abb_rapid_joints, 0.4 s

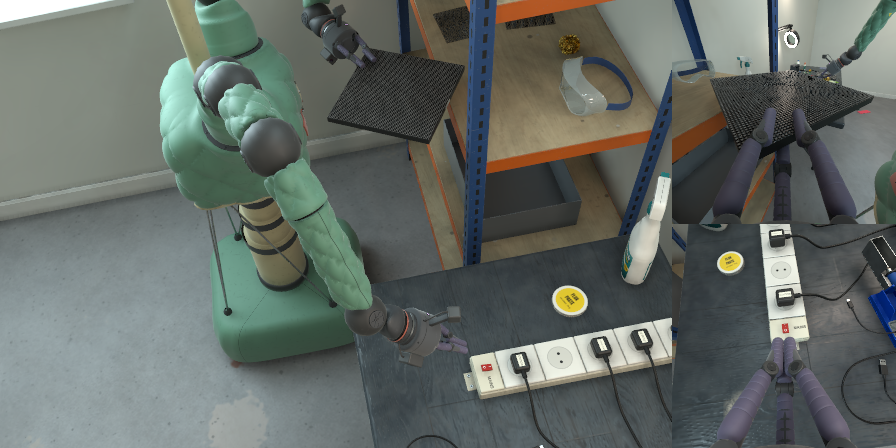R joints 70 37 15 76 73 36 20, 407 -725 142, 71 -7 -70, 27 -89 36, 2. L joints 27 29 44 117 91 73 10, 357 7 262, 39 -92 2, -81 -33 49, 24. Torso joints 283. Camera 228 -1363 1474, -1 60 -80, 98 -15 -12
T_ROB_R: MoveAbsJ [69.5,36.8,15.2,76.2,72.9,35.6,20.5], vmax, fine, tool0;
T_ROB_R: g_MoveTo 2.0;
T_ROB_L: MoveAbsJ [26.7,29.1,44.3,117.0,90.9,72.9,10.3], vmax, fine, tool0;
T_ROB_L: g_MoveTo 23.7;
Set_torso [282.7];

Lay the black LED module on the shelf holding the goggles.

T_ROB_R: MoveAbsJ [69.5,36.8,15.3,76.2,73.0,35.6,20.3], vmax, fine, tool0;
T_ROB_R: g_MoveTo 0.2;
T_ROB_L: MoveAbsJ [25.4,28.2,45.2,116.2,104.2,78.3,8.3], vmax, fine, tool0;
T_ROB_L: g_MoveTo 0.0;
